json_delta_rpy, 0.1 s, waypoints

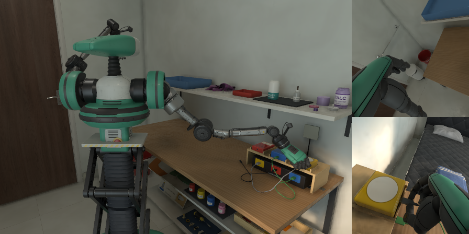R -96 -888 112, 22 -32 -92, -83 -56 -1, 2, tips 17 34 106, 20 57 109, 7 45 62, -10 44 55, -22 42 50. L 483 78 626, 0 0 -100, -100 0 0, 96, tips 15 12 123, 21 -106 124, 4 -106 125, -13 -107 122, -28 -104 102. Base. Camera -1097 -320 636, 97 2 -26, 2 -100 -1

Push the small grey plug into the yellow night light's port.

{"right": {"position": {"x": 2.5, "y": -1.4, "z": -0.8}, "rotation": {"roll": 0.0, "pitch": 0.0, "yaw": 0.3}, "grip": 0.00, "thumb": {"thumb_x": 4.0, "thumb_y": 14.0, "thumb_z": -8.0}, "index": {"index_x": 1.8, "index_y": -15.2, "index_z": -10.2}, "middle": {"middle_x": 0.0, "middle_y": -0.3, "middle_z": 0.6}, "ring": {"ring_x": -0.3, "ring_y": -0.5, "ring_z": 0.1}, "little": {"little_x": 0.6, "little_y": -0.6, "little_z": 0.5}}, "left": {"position": {"x": 0.8, "y": -0.9, "z": 0.0}, "rotation": {"roll": -0.1, "pitch": -0.2, "yaw": 0.0}}, "base": {"forward": 0.1, "left": -0.1, "turn_left": 0.1}}
